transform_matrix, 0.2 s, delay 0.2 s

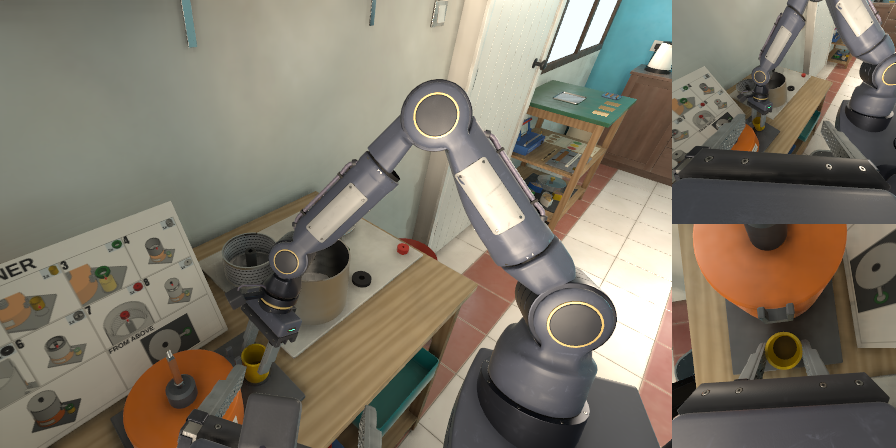R 531 -110 63, 21 35 -91, 85 -52 0, 47. L 363 104 368, 12 -88 -47, -99 -6 -14, 110. Base. Camera 303 266 689, 19 -79 -59, -96 -27 5
right matrix: 0.479 0.851 0.213 0.531 0.777 -0.525 0.347 -0.110 0.407 -0.001 -0.913 0.063; gripper: 0.047
left matrix: -0.094 -0.988 0.122 0.363 -0.477 -0.063 -0.877 0.104 0.874 -0.140 -0.465 0.368; gripper: 0.110
base: 0.000 0.000 0.000

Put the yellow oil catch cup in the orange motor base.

right matrix: 0.480 0.851 0.211 0.531 0.777 -0.524 0.347 -0.109 0.406 -0.003 -0.914 0.062; gripper: 0.069
left matrix: -0.095 -0.988 0.122 0.363 -0.477 -0.063 -0.877 0.104 0.874 -0.141 -0.465 0.368
